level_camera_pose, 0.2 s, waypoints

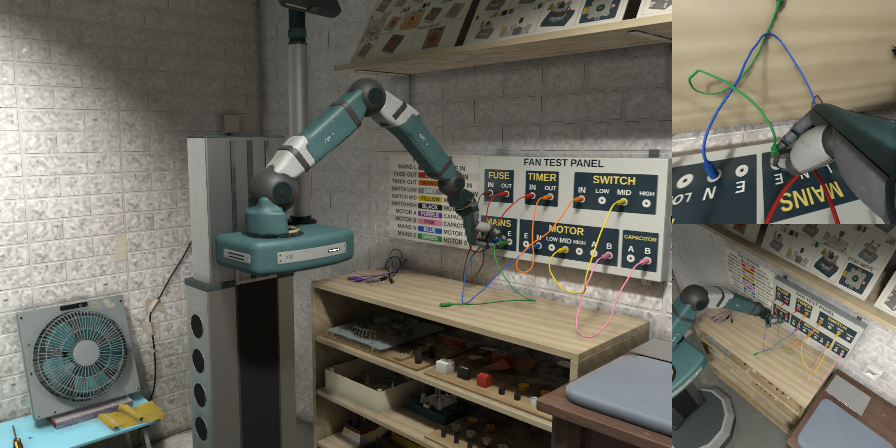R 475 292 1732, 94 34 8, -34 86 37, 0, tips 15 37 124, 17 57 126, 7 45 63. Base. Camera 457, 0 14 99, 100 1 0
R619573683594534508466586537000t500500500i500500500m500500500 B500500500

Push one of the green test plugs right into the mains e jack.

R620573683594534507466586538000t502515495i502484494
